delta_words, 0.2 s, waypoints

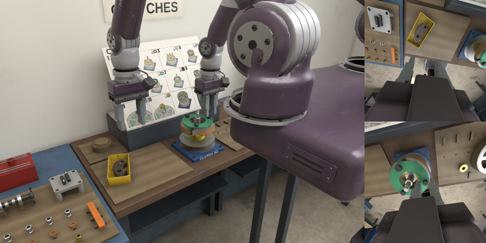R 90 391 866, 0 100 0, 82 0 58, 24. L -145 336 675, 0 100 -1, 82 1 58, 52. Base. Camera 532, 0 44 90, 100 1 0

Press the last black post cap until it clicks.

R down 6 L right 0 B500500500
